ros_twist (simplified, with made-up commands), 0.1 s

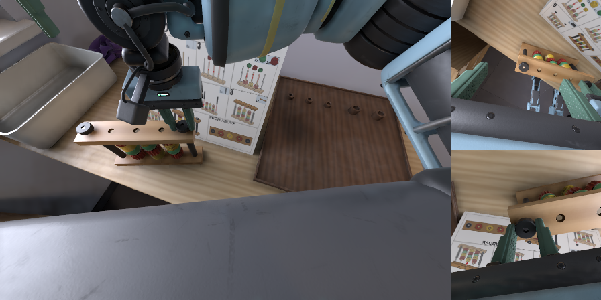R 415 69 930, 0 0 -100, 4 100 0, 29. L 498 295 1085, -9 0 -100, 0 -100 0, 110. Base. Head -6 63. Camera 204 -6 1202, 45 -4 -89, -10 -100 0

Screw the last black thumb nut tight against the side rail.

right_twist: {linear: {x: 0.000, y: 0.000, z: 0.000}, angular: {x: 0.00, y: 0.00, z: -1.57}}
right_gripper: {position: 0.021}
left_twist: {linear: {x: 0.000, y: 0.000, z: 0.000}, angular: {x: 0.00, y: 0.00, z: 0.00}}
left_gripper: {position: 0.110}
cmd_vel: {linear: {x: 0.000, y: 0.000}, angular: {z: 0.00}}
head: {pan: 0.00, tilt: 0.00}
